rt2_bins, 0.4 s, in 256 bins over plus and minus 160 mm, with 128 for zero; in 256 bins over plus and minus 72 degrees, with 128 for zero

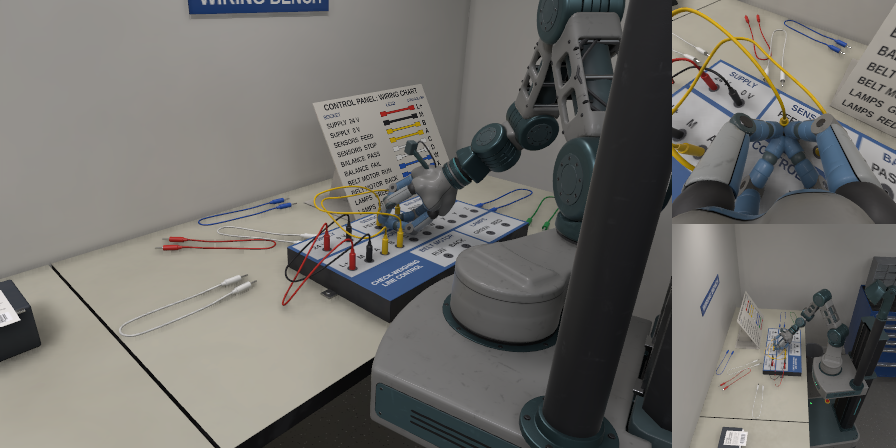R 391 -272 887, 72 24 -65, -18 -84 -51, 4, tips 0 -14 155, 14 0 155, 0 9 153, -8 0 152. Base. Camera -93 601 1317, 53 -75 -41, -82 -58 0

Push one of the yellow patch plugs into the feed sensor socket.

0 128 128 130 128 128 128 252 128 109 140 156 128 148 128 156 147 101 128 147 128 128 128
